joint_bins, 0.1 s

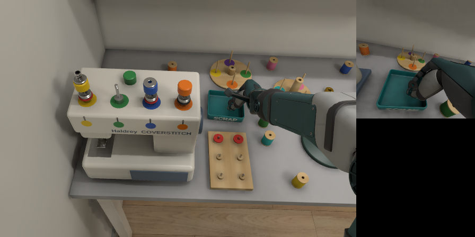R joints 44 37 100 -2 36, 552 -431 35, 40 11 -91, 31 -95 3, 12, tips 15 28 124, 15 65 126, 6 45 62. Torso joints 470. Base. Camera 317 71 687, 38 -43 -82, -71 -71 4

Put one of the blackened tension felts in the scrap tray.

128 129 128 127 128 0 128 128 128 128 128 128 128 128 128 128 128 128 128
